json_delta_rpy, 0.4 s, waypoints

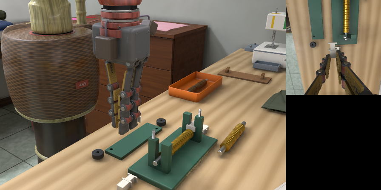R 715 -287 137, 0 0 -100, 100 10 0, 15. Camera 1055 -620 383, -61 70 -38, 75 66 1

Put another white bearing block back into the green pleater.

{"arm": {"position": {"x": 52.1, "y": 26.4, "z": -20.3}, "rotation": {"roll": 0.3, "pitch": 0.2, "yaw": -0.7}, "grip": 0.07}}
